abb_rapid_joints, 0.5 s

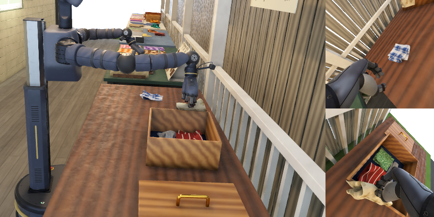R joints 89 36 -78 43 63 -100 101, 666 -432 171, 4 31 -95, -13 -94 -32, 0, tips 14 36 125, 24 49 125, 7 51 126, -10 43 56, -22 42 51. L joints 66 82 -60 101 100 -62 -19, 505 400 185, -1 0 -100, -82 58 1, 21, tips 16 -29 124, 23 -65 125, 7 -65 125, -10 -40 66, -21 -39 60. Torso joints 641. Base. Camera 192 -1923 686, 21 92 -33, 98 -19 8
T_ROB_R: MoveAbsJ [88.5,36.2,-78.4,42.6,63.0,-100.4,101.0], vmax, fine, tool0;
T_ROB_R: g_MoveTo 0.0;
T_ROB_R: Set_thumb [13.9,35.9,124.6];
T_ROB_R: Set_index [23.8,49.4,125.3];
T_ROB_R: Set_middle [6.6,50.7,126.1];
T_ROB_R: Set_ring [-10.0,43.0,55.7];
T_ROB_R: Set_little [-21.8,41.9,51.1];
T_ROB_L: MoveAbsJ [66.1,82.3,-60.0,101.4,99.9,-61.9,-19.3], vmax, fine, tool0;
T_ROB_L: g_MoveTo 20.9;
T_ROB_L: Set_thumb [15.5,-28.9,123.9];
T_ROB_L: Set_index [23.3,-64.7,125.2];
T_ROB_L: Set_middle [6.6,-64.8,125.3];
T_ROB_L: Set_ring [-9.6,-39.9,65.7];
T_ROB_L: Set_little [-21.0,-38.6,59.8];
Set_torso [640.5];
Set_base [0.0,0.0,0.0];

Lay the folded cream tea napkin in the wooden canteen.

T_ROB_R: MoveAbsJ [86.9,38.4,-77.5,41.1,63.2,-97.7,98.0], vmax, fine, tool0;
T_ROB_R: Set_thumb [17.1,54.9,117.0];
T_ROB_R: Set_index [21.0,40.4,121.4];
T_ROB_R: Set_middle [5.3,40.6,120.7];
T_ROB_R: Set_ring [-10.1,43.3,55.5];
T_ROB_R: Set_little [-21.2,41.3,51.2];
T_ROB_L: g_MoveTo 21.1;
T_ROB_L: Set_index [23.3,-64.8,125.2];
T_ROB_L: Set_middle [6.1,-65.0,125.7];
T_ROB_L: Set_little [-21.2,-39.1,59.4];
